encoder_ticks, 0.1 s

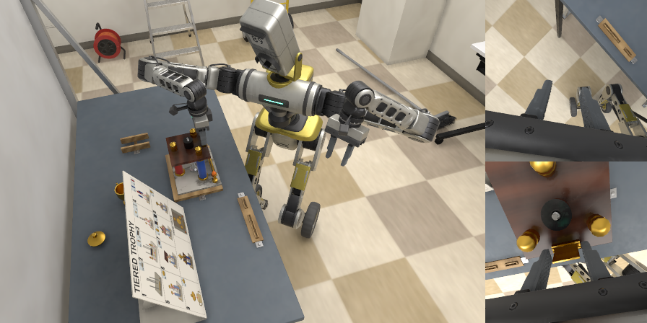R joints 119 60 -93 130 -65 97 121, 305 -206 184, 0 0 -100, -76 -65 0, 46. L joints 120 73 -73 120 -67 109 37, 333 287 293, 28 -9 -95, -29 -96 0, 42. Torso joints 274. Base. Camera 1137 366 1106, -61 -30 -73, -41 91 -4
3397,2729,992,3524,1311,3157,3424,46,3415,2873,1218,3412,1285,3293,2468,42,274,0,0,2048

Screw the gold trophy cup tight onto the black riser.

3419,2719,1014,3493,1344,3189,3411,46,3415,2873,1218,3412,1284,3293,2468,42,274,0,0,2048
